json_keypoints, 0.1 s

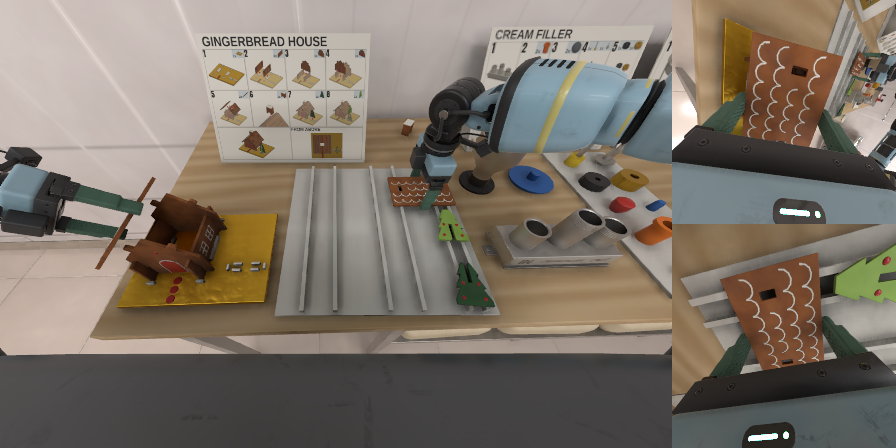R 589 -211 29, 1 0 -100, -100 -2 -1, 97. L 425 368 117, 20 -65 -73, 2 -74 67, 97. Base. Head 0 54. Camera 190 -1 431, 59 0 -81, 0 -100 0
{"right": {"points": [587.6, -210.6, 149.3, 647.7, -209.6, 30.1, 530.8, -212.0, 28.5]}, "left": {"points": [400.6, 446.7, 204.6, 425.9, 324.9, 156.1, 423.3, 411.7, 77.8]}, "base": [0.0, 0.0, 0.000], "head": [-0.001, 0.943]}

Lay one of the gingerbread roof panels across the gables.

{"right": {"points": [582.2, -226.4, 149.2, 637.5, -226.5, 30.0, 530.1, -226.9, 28.6]}, "left": {"points": [407.2, 434.4, 203.9, 429.8, 315.3, 153.2, 429.1, 394.3, 80.6]}, "base": [0.8, 4.5, 0.015]}
